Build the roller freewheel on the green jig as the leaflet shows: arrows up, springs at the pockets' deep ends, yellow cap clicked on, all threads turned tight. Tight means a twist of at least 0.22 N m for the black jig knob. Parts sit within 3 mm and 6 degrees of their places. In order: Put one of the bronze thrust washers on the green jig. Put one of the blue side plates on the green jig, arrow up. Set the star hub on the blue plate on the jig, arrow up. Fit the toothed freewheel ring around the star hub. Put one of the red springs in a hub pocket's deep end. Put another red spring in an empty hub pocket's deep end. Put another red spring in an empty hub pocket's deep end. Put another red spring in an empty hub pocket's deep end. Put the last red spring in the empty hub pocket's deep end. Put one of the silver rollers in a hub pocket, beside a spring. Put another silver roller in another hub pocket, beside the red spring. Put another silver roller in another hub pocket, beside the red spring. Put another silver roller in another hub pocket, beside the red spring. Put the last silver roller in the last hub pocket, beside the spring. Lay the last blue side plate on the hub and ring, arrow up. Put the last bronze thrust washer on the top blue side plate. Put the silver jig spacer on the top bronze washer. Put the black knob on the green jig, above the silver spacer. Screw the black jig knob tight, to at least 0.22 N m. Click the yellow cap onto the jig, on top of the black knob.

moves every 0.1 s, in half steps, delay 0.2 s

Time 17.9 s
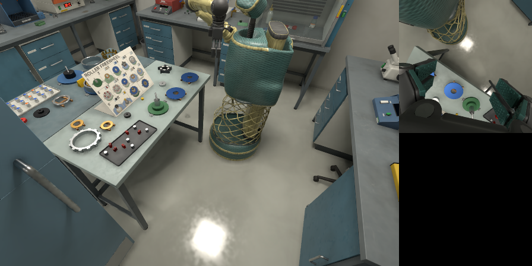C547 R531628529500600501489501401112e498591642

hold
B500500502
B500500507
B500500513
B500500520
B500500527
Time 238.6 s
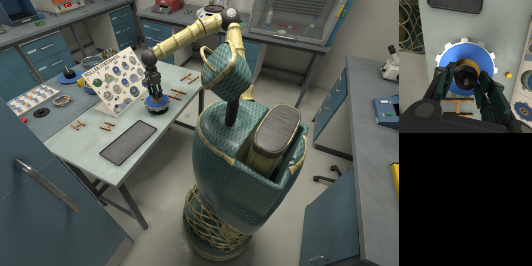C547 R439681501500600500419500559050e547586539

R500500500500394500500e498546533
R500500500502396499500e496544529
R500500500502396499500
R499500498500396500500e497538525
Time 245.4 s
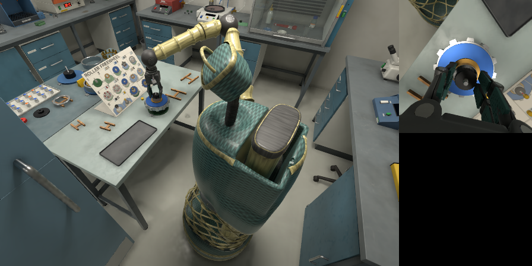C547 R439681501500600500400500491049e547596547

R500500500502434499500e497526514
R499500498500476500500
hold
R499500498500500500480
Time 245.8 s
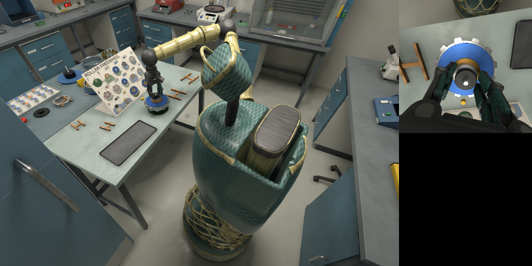C547 R439681501500600500423500437049e547604552

hold
hold
hold
R502500499500504500500
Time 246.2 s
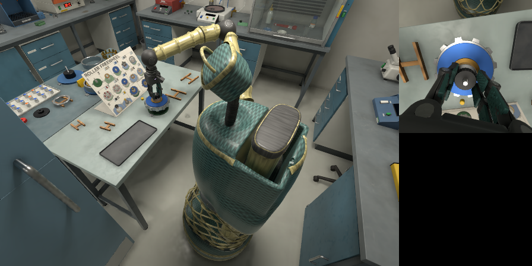C547 R439681501500600500423500436040e547605552

R502500499500534500500
R502500499500568500500e503474484
R502500499500584500500
R502500499498588501500e505466479
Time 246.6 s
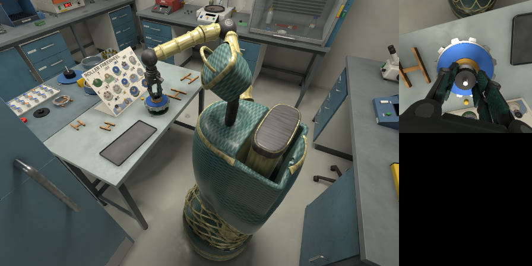C547 R439681501500600500413500451040e547603551

R502500499498590501500e503468480
R502500499498588501500
R502500499498558501500e503478484
R502500499500524500500
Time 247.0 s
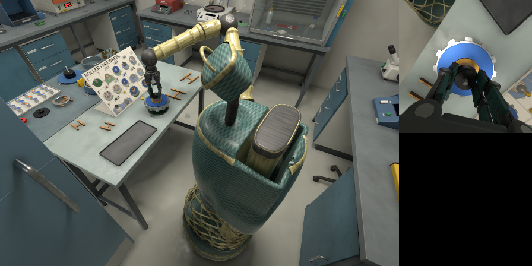C547 R439681501500600500401500513040e547596547

hold
hold
R502500499500504500510
R502500499500504500509
hold
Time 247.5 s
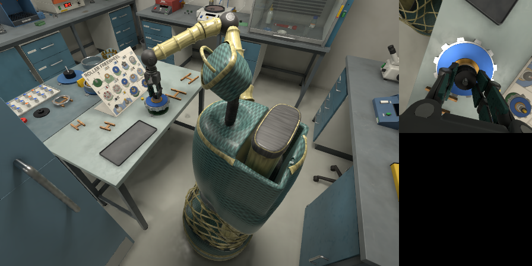C547 R439681501500600500404500529040e547593545

hold
R499492498500502500500
R499476498
R498460501500496500500e509494496
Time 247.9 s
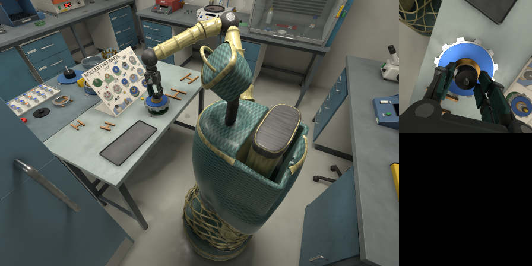C547 R439681501500600500405500530050e548593544

R495450504498490501500e511500500
R485454510494482502483e504508505
R470466522492472501500e490518512
R456486531492468501500e474528516
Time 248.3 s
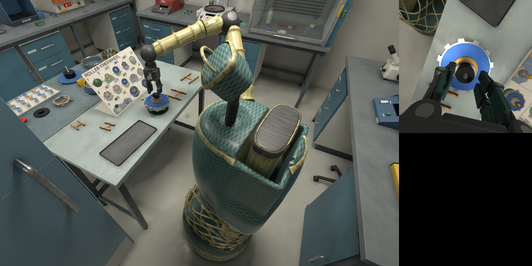C547 R439674501500600499404500527050e549592544

R445504540492466501500e462536519
R442518543492464501500e453542518
R438528545491464499500e447544518
R440540544491466499500e442546516
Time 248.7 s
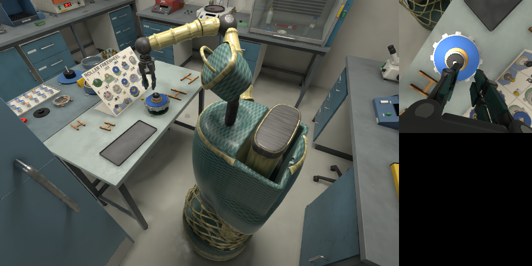C547 R430670507500600493400500504033e545597547

R443548541491466499500e444550515
R450558538493466498500e447552513
R458566531494468500500e450550510
R470568522496472500500e461546510
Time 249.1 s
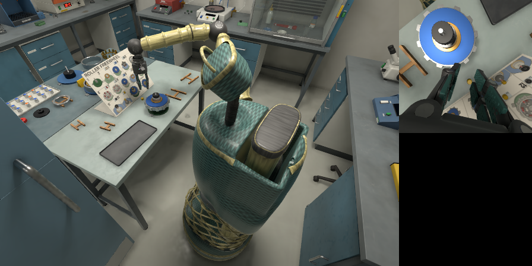C547 R417678517504599486403500478033e532608551

R482562513496478500500e469540509
R489550506497484499500e479532508
R496536501497490499500e489520504
R499520498500494500500e494510502
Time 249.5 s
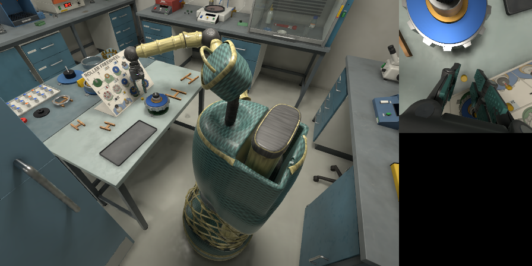C547 R410694523509598482410500456033e522619553

R502508499e498504501
hold
hold
hold
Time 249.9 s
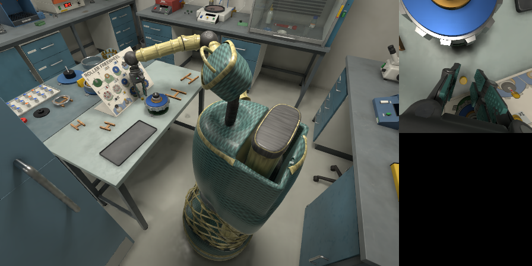C547 R410698523510598482412500453033e521621553

R499510498
R499522496
R499528496
R499528498
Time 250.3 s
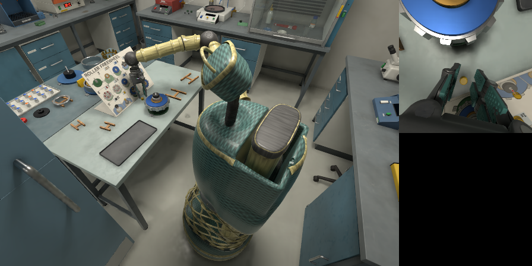C547 R410700522510598482412500453032e521621553

R499522498
R500518500
R500510500
hold
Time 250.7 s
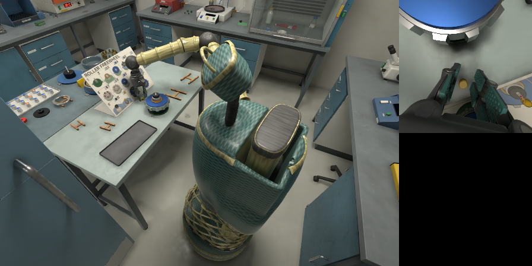C547 R409704522510598482412500453033e520623554

R499500498500500500468
hold
hold
hold
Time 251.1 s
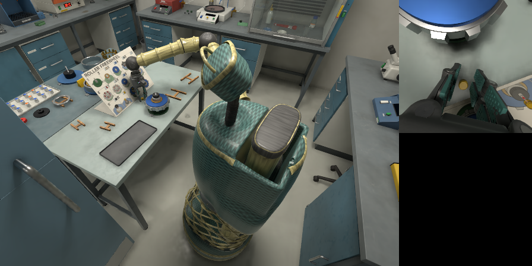C547 R409705522510598482412500453025e520623554

hold
hold
R502478499e505498502
R502452499e508488499
R507424495e514470492
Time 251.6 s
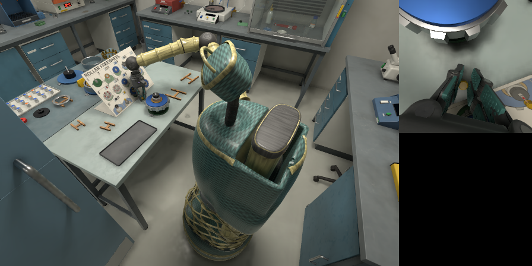C547 R409704522510598482412500453019e520623554

R512406487e519460488
R524396478e528456489
R535402469e537456490
R553416459e547458495
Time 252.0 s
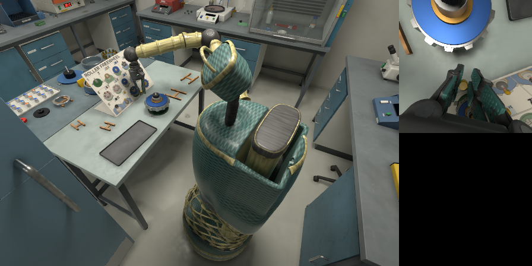C547 R411688521509598482412500453019e523618553

R567432447e555464498
R577452439e560472501
R580470435e561480503
R575486439e555484503
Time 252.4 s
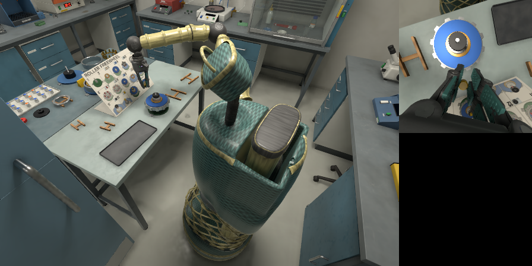C547 R426670509509598483412500453019e537607552

R564498448e543492505
R542512465
R521520481
R508516493
